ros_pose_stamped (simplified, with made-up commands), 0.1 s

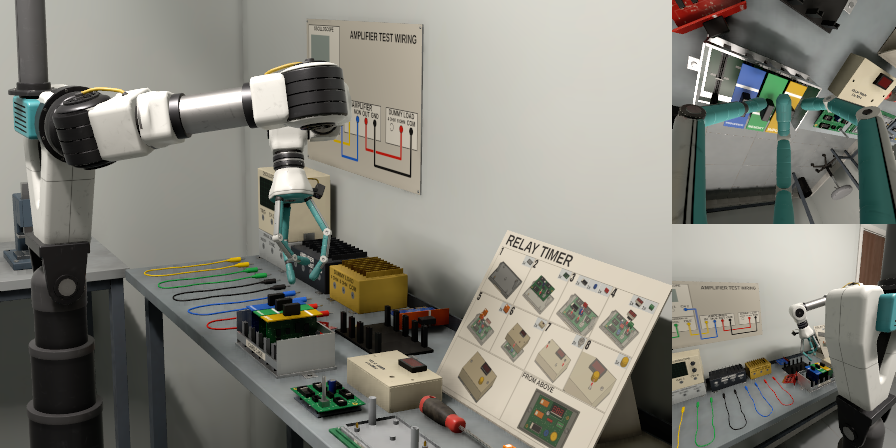R 401 -207 156, -10 -35 -93, -11 -93 36, 49, tips 0 -32 199, 26 16 199, 27 -16 165. Base. Camera -434 -2036 676, 44 87 -21, 89 -45 0
pose: {position: {x: 0.4007, y: -0.2075, z: 0.1559}, orientation: {x: 0.980, y: -0.063, z: -0.038, w: 0.183}}
gripper: {position: 0.0492}
thumb: {thumb_x: 0.0000, thumb_y: -0.0315, thumb_z: 0.1992}
index: {index_x: 0.0261, index_y: 0.0160, index_z: 0.1995}
middle: {middle_x: 0.0266, middle_y: -0.0156, middle_z: 0.1653}
base: {forward: 0.0000, left: 0.0000, turn_left: 0.000}

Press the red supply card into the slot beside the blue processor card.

pose: {position: {x: 0.4109, y: -0.1909, z: 0.1557}, orientation: {x: 0.947, y: -0.259, z: -0.014, w: 0.187}}
thumb: {thumb_x: 0.0000, thumb_y: -0.0310, thumb_z: 0.1994}
index: {index_x: 0.0260, index_y: 0.0163, index_z: 0.1994}
middle: {middle_x: 0.0265, middle_y: -0.0157, middle_z: 0.1652}
base: {forward: 0.0000, left: -0.0001, turn_left: 0.000}
